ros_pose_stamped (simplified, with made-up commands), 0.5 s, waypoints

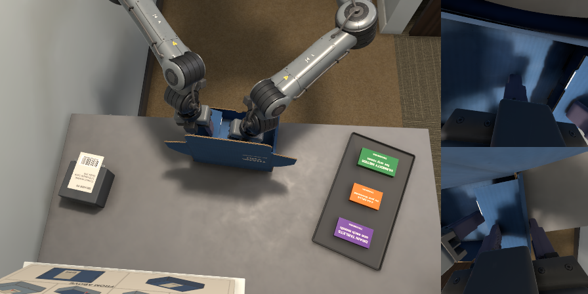R 605 -70 880, -1 13 -99, 0 -99 -13, 50. L 608 29 815, 1 -38 -93, 2 -93 38, 0. Base. Camera 1014 114 1903, -33 -11 -94, -16 99 -6
right_pose: {position: {x: 0.6050, y: -0.0701, z: 0.8799}, orientation: {x: -0.998, y: -0.001, z: 0.004, w: 0.067}}
right_gripper: {position: 0.0501}
left_pose: {position: {x: 0.6077, y: 0.0295, z: 0.8151}, orientation: {x: 0.981, y: 0.010, z: 0.001, w: 0.192}}
left_gripper: {position: 0.0000}
base: {forward: 0.0000, left: 0.0000, turn_left: 0.000}

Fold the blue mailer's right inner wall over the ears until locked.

right_pose: {position: {x: 0.6037, y: -0.0696, z: 0.8728}, orientation: {x: -1.000, y: 0.000, z: 0.004, w: -0.002}}
left_pose: {position: {x: 0.6061, y: 0.0294, z: 0.8043}, orientation: {x: 0.982, y: 0.010, z: 0.002, w: 0.189}}
left_gripper: {position: 0.0004}
